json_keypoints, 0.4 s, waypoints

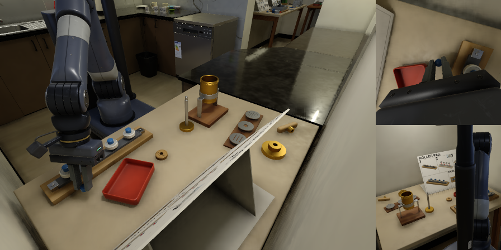R 408 -323 51, 17 -27 -95, -84 -54 -1, 18. Base. Camera 816 -394 482, -50 61 -61, 78 63 -1
{"arm": {"points": [387.3, -291.0, 164.9, 424.2, -312.6, 51.2, 392.2, -333.0, 51.0]}, "base": [0.0, 0.0, 0.000]}

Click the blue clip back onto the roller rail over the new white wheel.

{"arm": {"points": [323.9, -238.7, 204.3, 356.4, -262.8, 90.5, 332.9, -277.7, 90.3]}, "base": [0.0, 0.1, 0.000]}
